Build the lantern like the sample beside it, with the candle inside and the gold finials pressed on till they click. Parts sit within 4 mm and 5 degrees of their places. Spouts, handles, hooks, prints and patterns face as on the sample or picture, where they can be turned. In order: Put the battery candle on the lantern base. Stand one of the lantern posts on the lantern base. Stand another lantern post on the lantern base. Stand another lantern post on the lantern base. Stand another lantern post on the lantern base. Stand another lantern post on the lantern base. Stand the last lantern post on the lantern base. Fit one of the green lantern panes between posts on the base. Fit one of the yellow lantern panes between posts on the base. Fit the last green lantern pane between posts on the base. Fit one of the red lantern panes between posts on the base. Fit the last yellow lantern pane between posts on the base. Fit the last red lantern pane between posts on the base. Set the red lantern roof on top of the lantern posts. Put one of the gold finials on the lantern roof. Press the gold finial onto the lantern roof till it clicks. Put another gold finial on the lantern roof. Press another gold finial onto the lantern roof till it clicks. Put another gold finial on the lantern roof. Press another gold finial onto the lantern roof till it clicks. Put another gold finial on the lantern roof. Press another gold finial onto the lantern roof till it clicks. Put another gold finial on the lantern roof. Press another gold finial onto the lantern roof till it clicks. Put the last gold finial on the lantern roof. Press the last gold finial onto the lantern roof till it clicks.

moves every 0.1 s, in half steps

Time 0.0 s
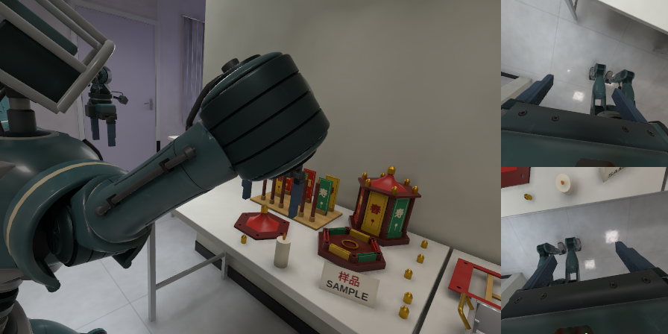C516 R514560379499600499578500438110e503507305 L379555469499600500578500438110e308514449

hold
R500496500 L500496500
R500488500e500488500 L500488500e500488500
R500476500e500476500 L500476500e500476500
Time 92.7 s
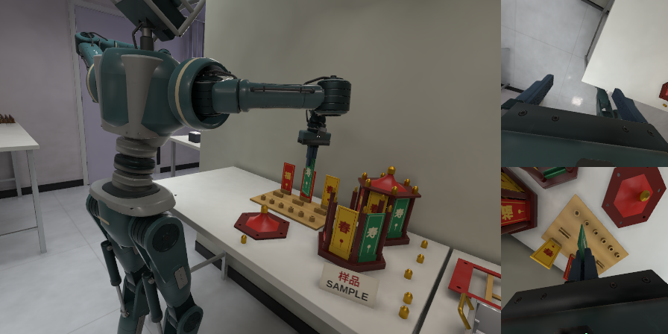C516 R563565490499600500406500467003e550500418 L394526580500600500582500443110e330471538

R532506449500418500500
R532504449498418499500
R531504451498418499500
R531506451500418500500
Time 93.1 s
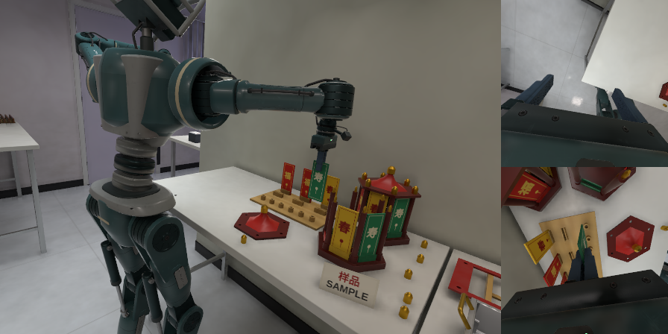C516 R569566480499600500440499420003e549502409 L394526580500600500582500443110e330471538

R529506450500418500500e490498462
R530506448500418500500
R530508448498418499500
R533512445498420499500
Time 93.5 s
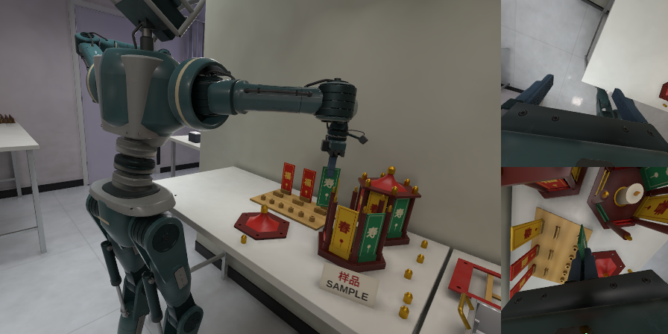C516 R576567469499600499495499400003e547503402 L394526580500600500582500443110e330471538

R533514445500426500500
R530522448500446500500
R525530456498470499500
R515528471498488499500
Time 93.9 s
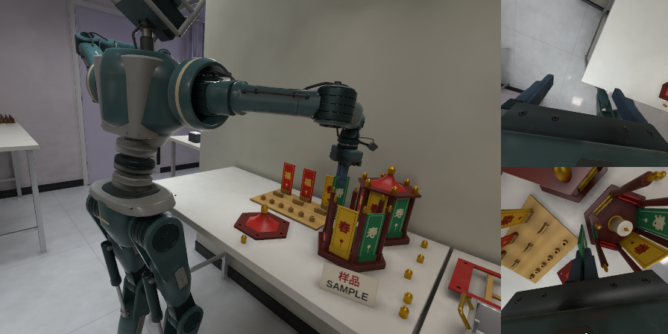C516 R582573459499600499528499404003e545505396 L394526580500600500582500443110e330471538

R506518487
R501508496
hold
hold
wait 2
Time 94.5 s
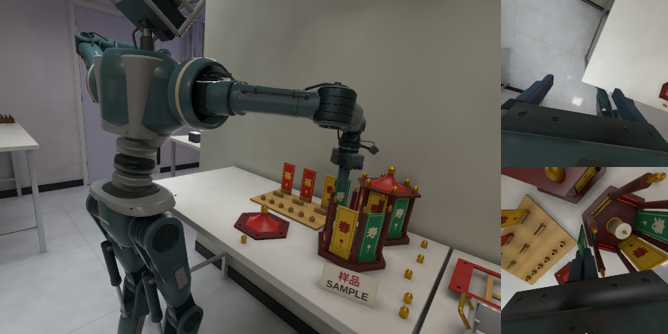C516 R582574458499600499528499404003e545505395 L394526580500600500582500443110e330471538

R501504488
R502510475502498501500
R504516469
R505518472
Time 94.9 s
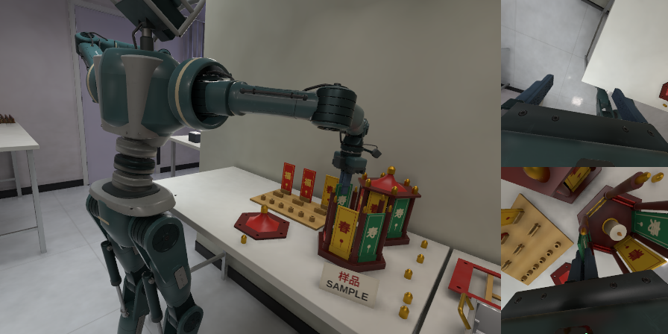C516 R583577453499600500529500404003e544506392 L394526580500600500582500443110e330471538

R502522482
R500524493
R499526497
R500526500
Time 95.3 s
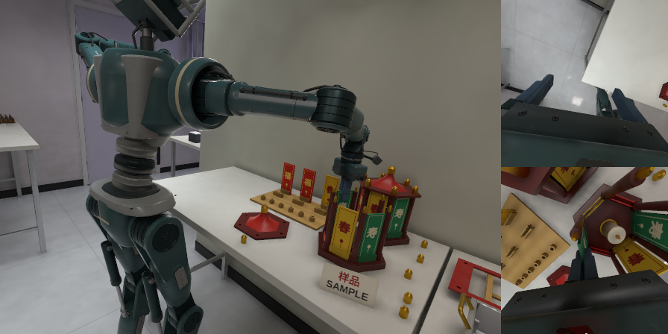C516 R583582451499600500529500404003e543507391 L394526580500600500582500443110e330471538

R499522502
R499516502
R502510501
hold
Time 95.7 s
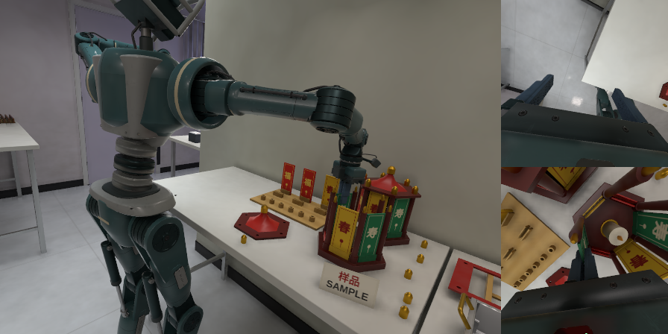C516 R583583451499600499529500404003e544507392 L393526580500600500582500443110e330471538

hold
R502510501502500501512
hold
hold
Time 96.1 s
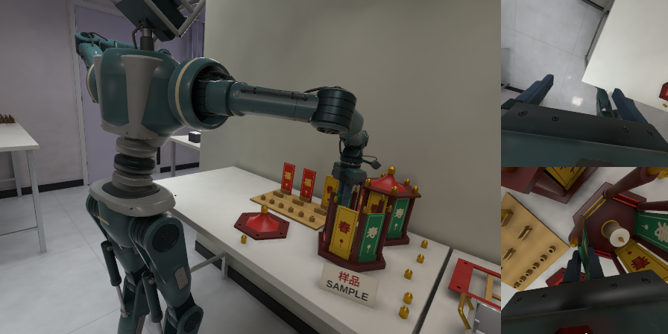C516 R583585452499600500529500404015e544507392 L394526580500600500582500443110e330471538

hold
hold
hold
hold
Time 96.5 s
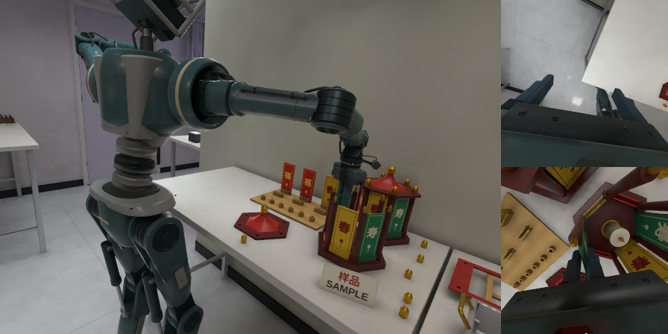C516 R583585452499600500529500404015e544507392 L394526580500600500582500443110e330471538

hold
hold
R498478499500500500511
R500456500
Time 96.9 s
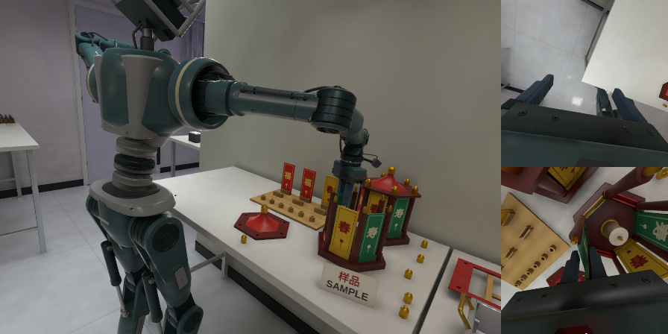C516 R583582452499600500529500404025e544507392 L394526580500600500582500443110e330471538

R498434503
R494424515498502499500
R485436555498510499500
R473456597500520500500e525482563
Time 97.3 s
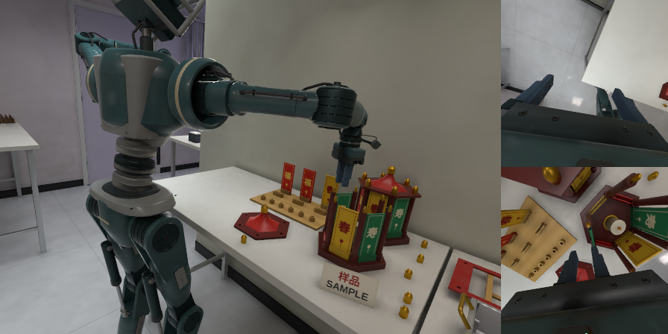C516 R581568459499600500524500403026e544506392 L394526580500600500582500443110e330471538

R466468622499530502500e531478583
R465472626500540500500e529476597
R465476626500544500500
R464478628502546501500
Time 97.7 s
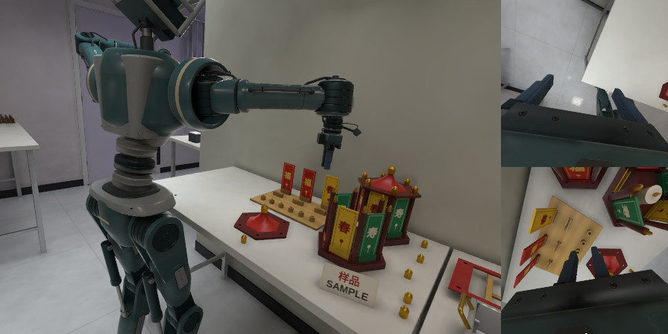C516 R573563485499600499496499400026e549501412 L394526580500600500582500443110e330471538

R464482628502546501500
R464484628501546498500
R464488628501546498500
R461494628502546501500
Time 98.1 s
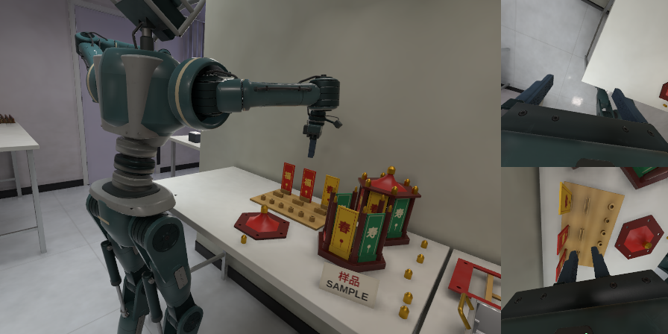C516 R565560512499600500463500407026e549499436 L394526580500600500582500443110e330471538

R460508627502546501500e469498621
R458520623501544498500
R455530620501540498500
R459538610501534498500
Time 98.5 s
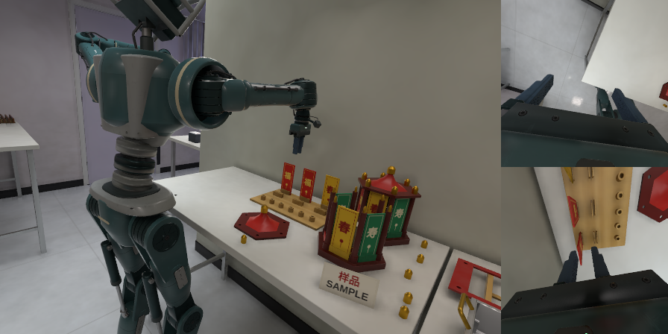C516 R555564538499600500437500423026e540500462 L394526580500600500582500443110e330471538

R471546579501522498500
R483550546
R495538518500502500500
R501522506
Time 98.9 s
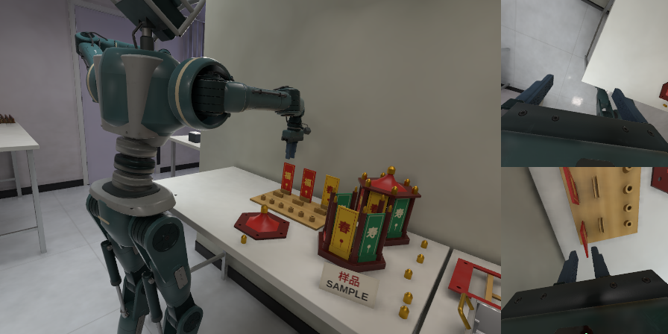C516 R551573547500600500431499427026e531507475 L394526580500600500582500443110e330471538

R503510499
hold
hold
hold
hold
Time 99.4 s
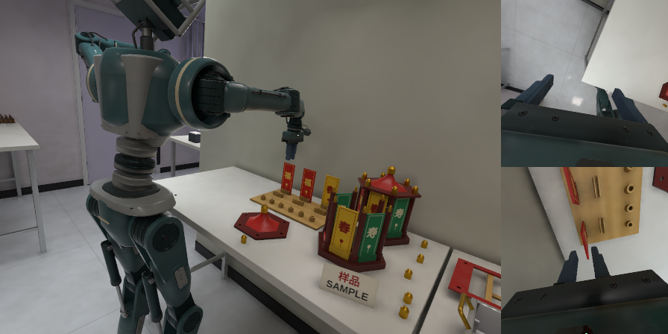C516 R552574547500600500432500427026e531507475 L394526580500600500582500443110e330471539

R501516498
R501536498
R499554497
R500558500500500500474
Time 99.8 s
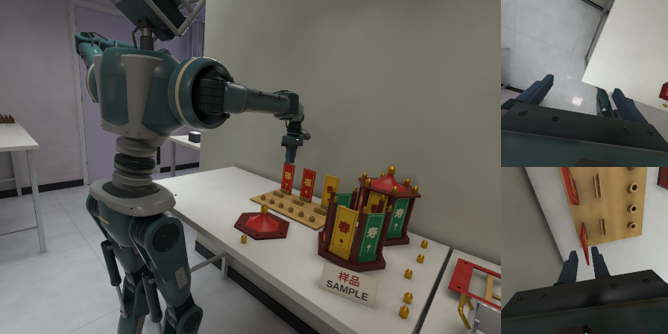C516 R552580546500600500432500427026e530511476 L394526580500600500582500443110e330471539

R500546500
R500528500
R500512500
hold
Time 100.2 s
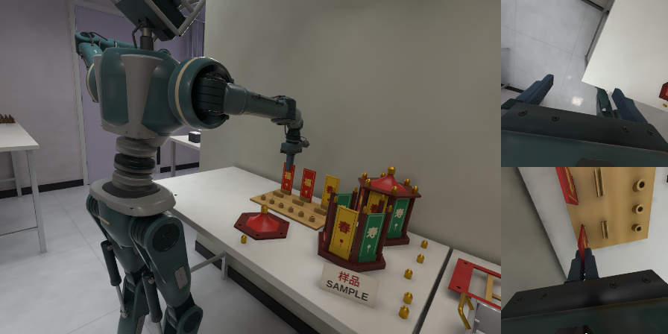C516 R552587546500600500432500427004e528515477 L394526580500600500582500443110e330471539

hold
hold
R500484500
R502464494
R507452464500504500500
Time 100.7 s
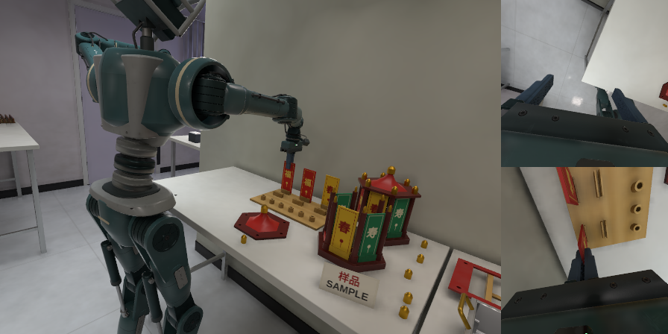C516 R552583546500600500432500427003e530512476 L394526580500600500582500443110e330471539

R512454429500510500500
R516462395500522500500
R517472379499532502500
R515478370499538502500
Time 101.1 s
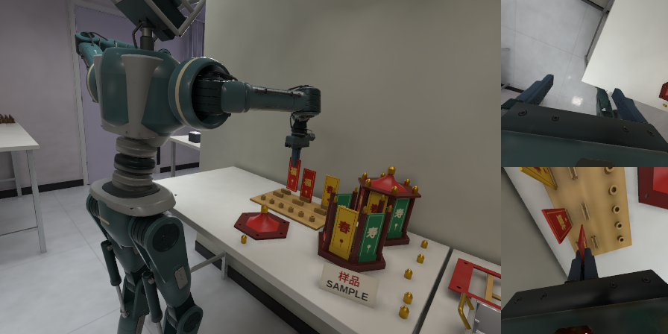C516 R555575527500600500422500437003e544505454 L394526580500600500582500443110e330471539

R514480369499542502500e535472369
R514480369499544502500
R509480369499542502500
R501478370499542502500
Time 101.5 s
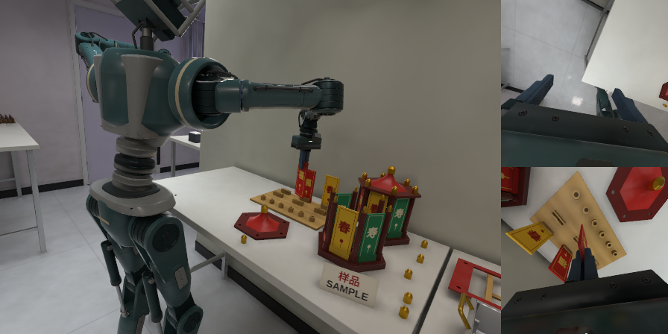C516 R558571500500600500407500463003e550501426 L394526580500600500582500443110e330471539

R495476371499544502500
R494482370497544501500
R498490368497542501500
R506498369499542502500
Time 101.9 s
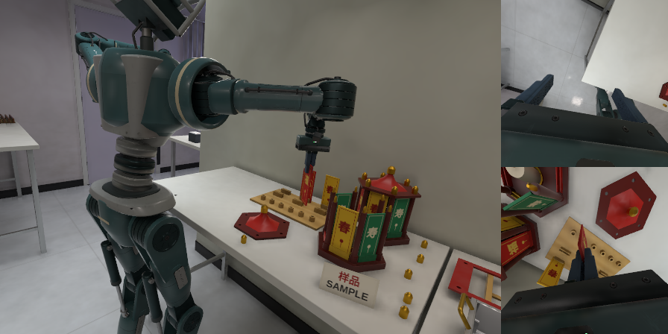C516 R558567473500600500400500493003e546503399 L394526580500600500582500443110e330471538

R514504369499542502500
R517512374499536502500
R521518384498530499500
R523526412498518499500
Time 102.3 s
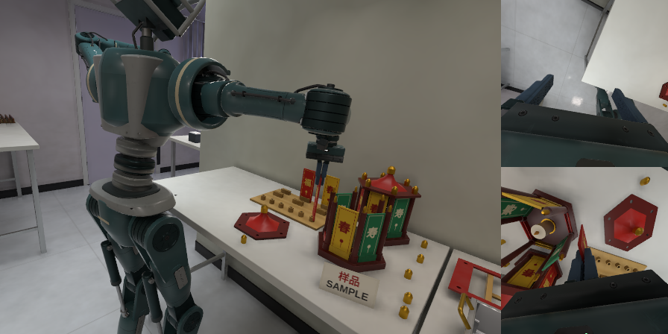C516 R562569447500600500402500520003e535508377 L394526580500600500582500443110e330471538

R521532444500508500500
R515528474499502502500
R508518491
R504508501
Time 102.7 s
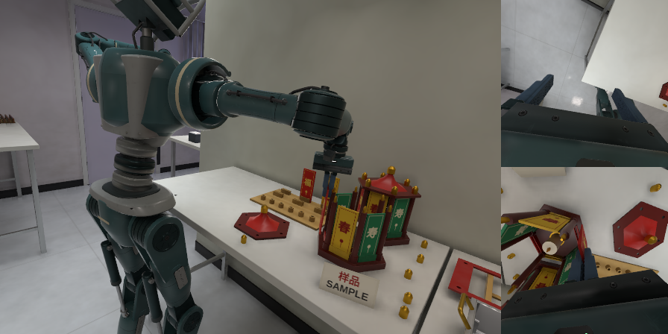C516 R565574439499600499403499523003e532509373 L394526580500600500582500443110e330471538

hold
hold
hold
hold
R516502498501500498500
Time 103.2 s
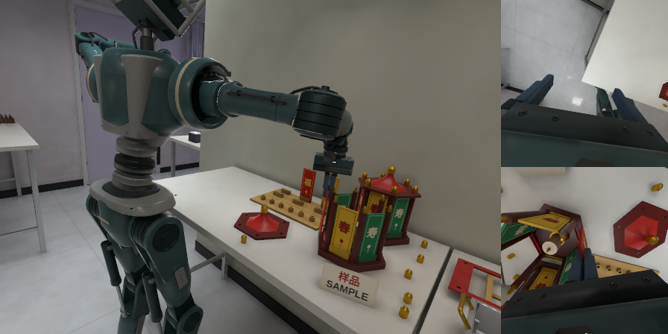C516 R565575439499600499403499523003e532509373 L394526580500600500582500443110e330471538

R531508497
R529516496
R519524496
R508528498
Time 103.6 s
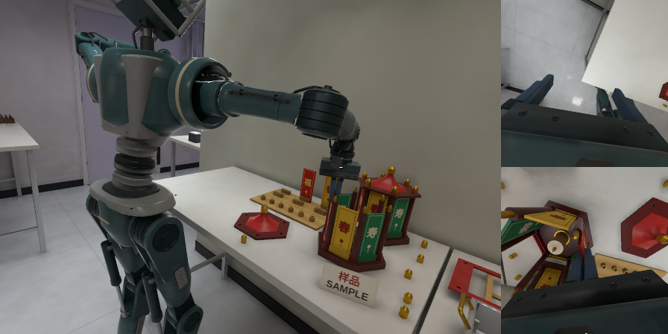C516 R571579438500600500403500523003e533509375 L394526580500600500582500443110e330471538

R504530501
R500526500
R500520500
R500510500
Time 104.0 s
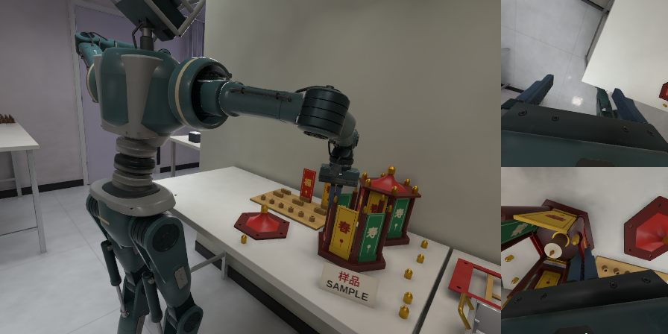C516 R571583439500600500403500523003e534508376 L394526580500600500582500443110e330471539

hold
hold
R500506500500500500512
hold
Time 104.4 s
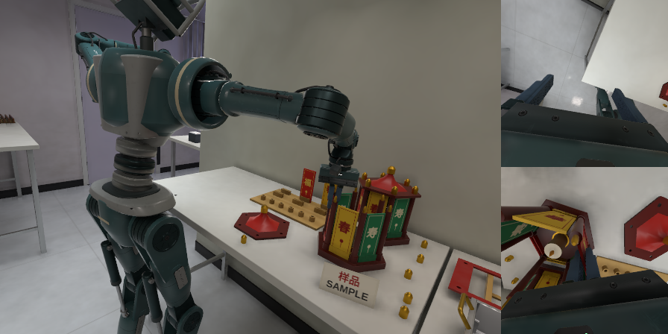C516 R571584439500600500403500523012e534508376 L394526580500600500582500443110e330471538

hold
hold
hold
hold
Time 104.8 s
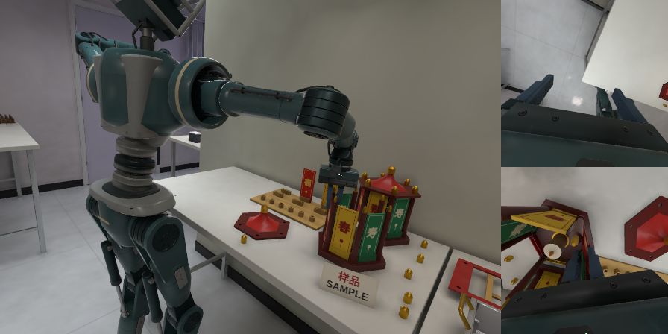C516 R571584439500600500403500523015e535508376 L394526580500600500582500443110e330471538

R501478498500500500511
R500454500e490506490
R501430503500498500500e490510490
R502418511500496500500
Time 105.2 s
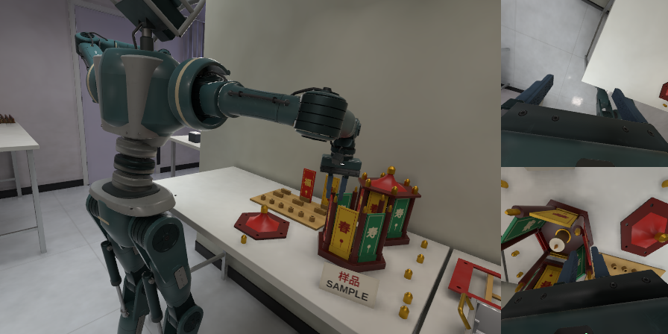C516 R571573439500600500403500522026e533509375 L394526580500600500582500443110e330471538

R516422547500482500500
R530438588500466500500
R540456616500450500500
R540474626498442499500
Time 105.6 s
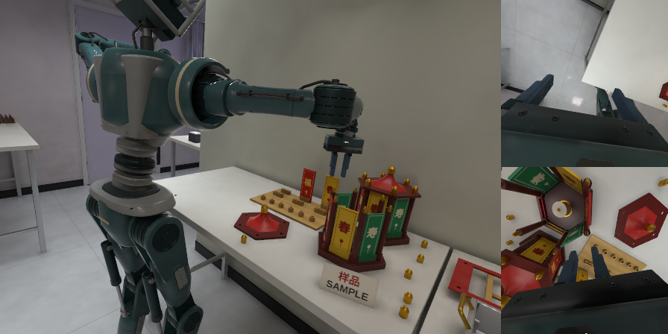C516 R577561458500600500400500495026e542505388 L394526580500600500582500443110e330471538

R540486631500440500500
R538494632500440500500e538472632
R538506632501440498500e526480636
R540516631501440498500e513490642
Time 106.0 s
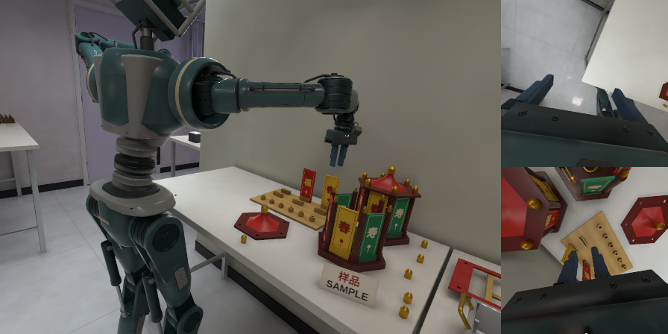C516 R585561486500600500412499453026e550499416 L394526580500600500582500443110e330471538

R540528623501442498500e502510644
R539534611501450498500
R531546583501466498500
R520552552501482498500
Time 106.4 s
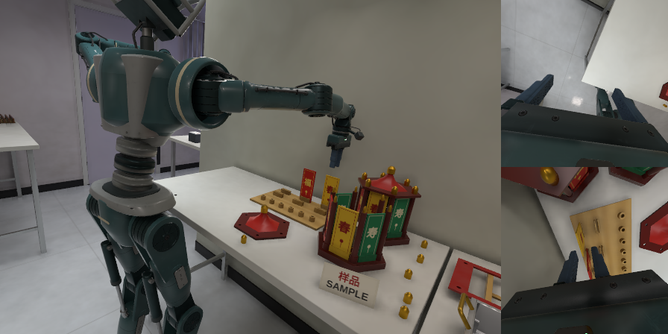C516 R591569507499600500431499428026e548503445 L394526580500600500582500443110e330471538

R511542522
R506526506
hold
R501504498
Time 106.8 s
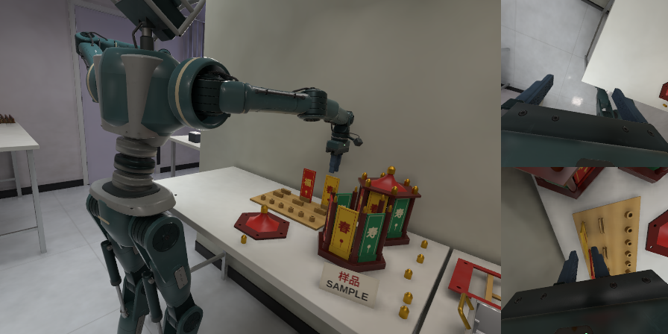C516 R591574509500600500432500427026e546507450 L394526580500600500582500443110e330471539

hold
hold
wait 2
R500516500
R500534500498500499500
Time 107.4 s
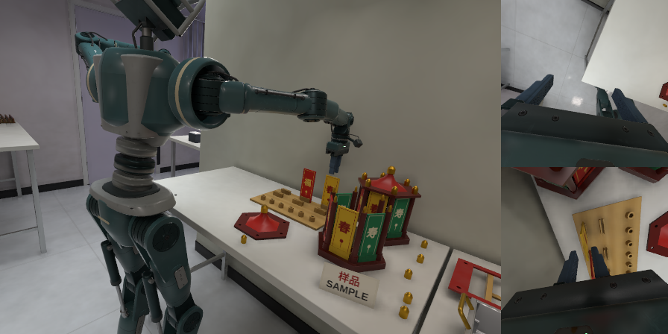C516 R591576508500600500431500427026e546507450 L394526580500600500582500443110e330471539

R500552500
R500558500497498501474
R500546500
R500528500500500500500
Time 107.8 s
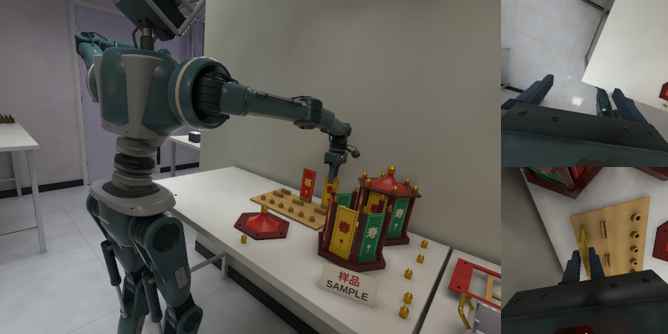C516 R592586508500600499432499427012e544513453 L394526580500600500582500443110e330471539

R500512500
hold
hold
hold
R500482500
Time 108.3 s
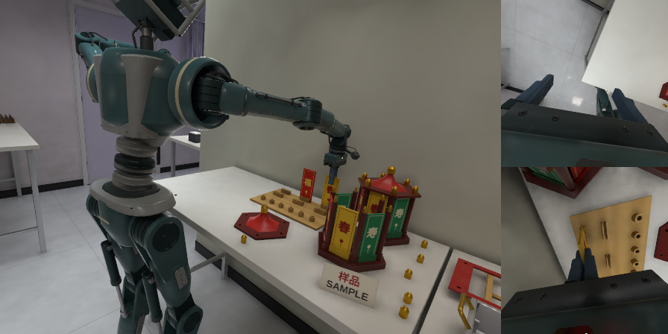C516 R591587508500600499432499427003e544514453 L394526580500600500582500443110e330471539

R499458497500502500500
R489434488500516500500
R478426475500536500500
R468444462502556501500
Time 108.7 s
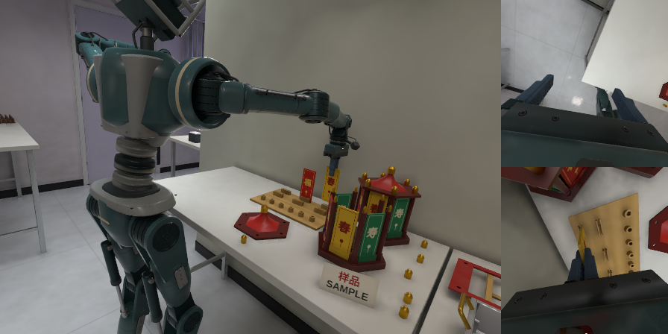C516 R589575506500600499423500436003e547507445 L394526580500600500582500443110e330471539

R464470454502572501500
R463488451501580503500e508476424
R463492451501582503500
R464492449501582503500
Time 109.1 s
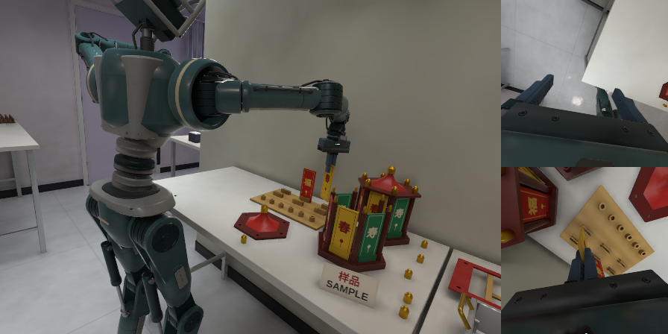C516 R582571496500600500401500485003e550501429 L394526580500600500582500443110e330472538

R470490448500582500500
R478486447500582500500
R487482445499582502500
R500478447501582503500
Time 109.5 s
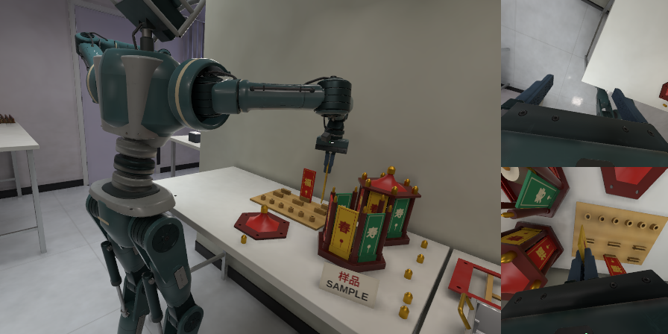C516 R577568484500600500410500543003e550500415 L394526580500600500582500443110e330471538

R514478447500582500500
R526482447500582500500
R534488450500582500500
R540494455499580502500e495494482
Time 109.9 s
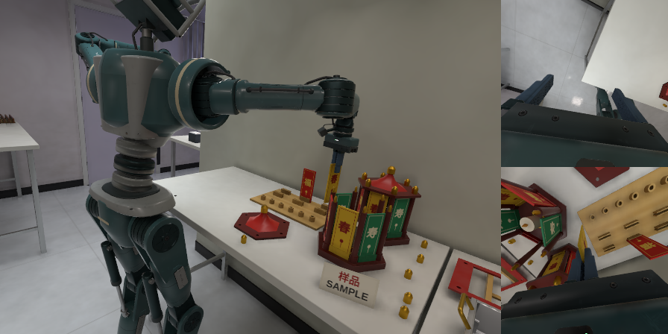C516 R582564473500600500450500586003e548501406 L394526580500600500582500443110e330471538

R544498460499580502500
R546504461500582500500
R547508459500582500500
R549510460500580500500
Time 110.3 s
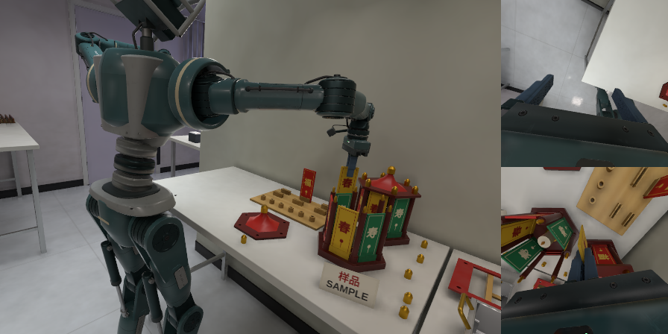C516 R592564465500600500507500600003e548501404 L394526580500600500582500443110e330471538

R547512462498580499500
R550518459498578499500
R549524456500572500500
R537534460500550500500
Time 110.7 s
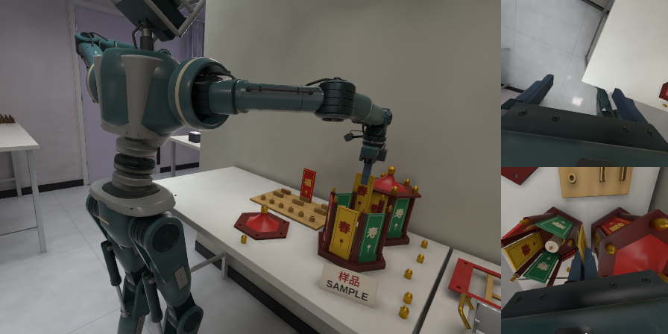C516 R602568456500600499559501581003e548502405 L394526580500600500582500443110e330471538

R522538467500528500500
R509532480
R500520490
R497508498
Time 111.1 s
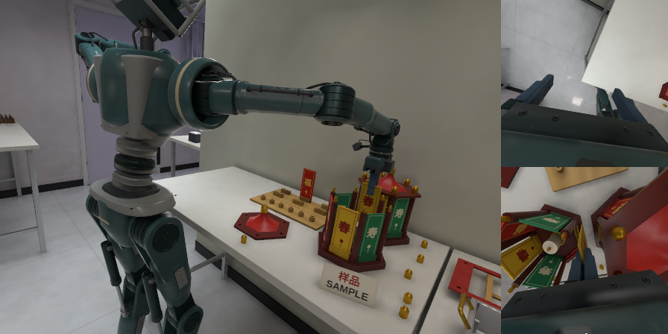C516 R605575452500600499569501573003e548504405 L394526580500600500582500443110e330471538

R498502499500500500500
hold
hold
hold
R491504489
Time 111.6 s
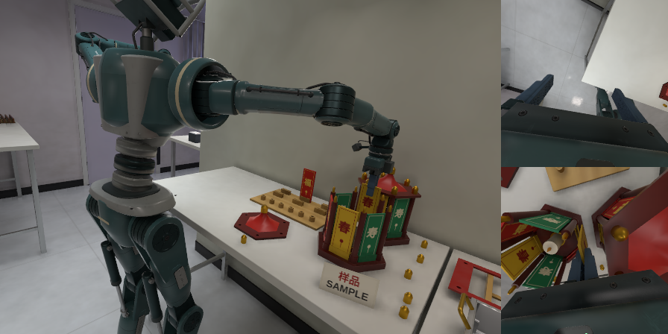C516 R605575451500600499569501573003e548504405 L394526580500600500582500443110e330471538

R482510476
R484520474
R490526483499500502500
R494530494
